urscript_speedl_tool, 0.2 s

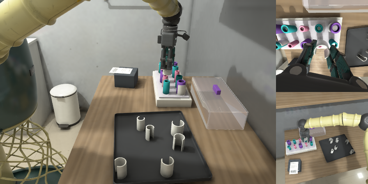R 136 350 943, -1 100 0, -31 -1 -95, 42. Base. Camera 526, 0 47 88, 100 0 0

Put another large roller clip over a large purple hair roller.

speedl(in_tool([-0.067, -0.180, 0.006, 0.01, -0.02, -0.11]), a=5)
rq_move(184)
set_base([0.000, 0.000, 0.00])
